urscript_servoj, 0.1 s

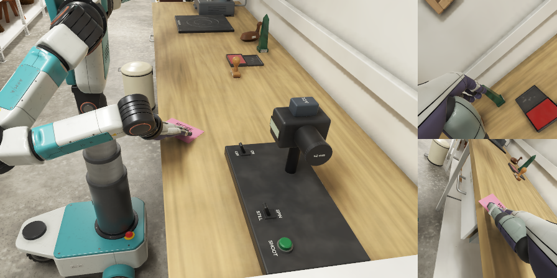R joints -47 43 50 137 93 -78 -51, 231 -336 866, 1 2 -100, 53 85 3, 26, tips 55 104 74, 27 141 91, 4 149 98, -18 141 93, -40 120 81. L joints 85 62 -45 105 71 -97 34, 534 323 1154, 0 0 -100, -100 0 0, 93, tips 15 10 122, 21 -103 119, 4 -105 123, -13 -106 119, -28 -102 98. Torso joints 367. Camera 237 -1065 1431, 14 80 -58, 99 -16 2
servoj([-0.8165, 0.7428, 0.8728, 2.3881, 1.6224, -1.3575, -0.8981]) # right
rq_move(183) # right
set_thumb([0.055, 0.104, 0.074]) # right
set_index([0.027, 0.141, 0.091]) # right
set_middle([0.004, 0.149, 0.098]) # right
set_ring([-0.018, 0.141, 0.093]) # right
set_little([-0.040, 0.120, 0.081]) # right
servoj([1.4863, 1.0855, -0.7863, 1.8372, 1.2468, -1.6937, 0.5892]) # left
rq_move(0) # left
set_thumb([0.015, 0.010, 0.122]) # left
set_index([0.021, -0.103, 0.119]) # left
set_middle([0.004, -0.105, 0.123]) # left
set_ring([-0.013, -0.106, 0.119]) # left
set_little([-0.028, -0.102, 0.098]) # left
set_torso([0.367])

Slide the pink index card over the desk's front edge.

servoj([-0.8227, 0.7548, 0.8669, 2.3920, 1.5997, -1.3643, -0.8844]) # right
rq_move(225) # right
set_index([0.027, 0.142, 0.091]) # right
set_middle([0.005, 0.138, 0.109]) # right
servoj([1.4874, 1.0840, -0.7868, 1.8367, 1.2460, -1.6949, 0.5897]) # left
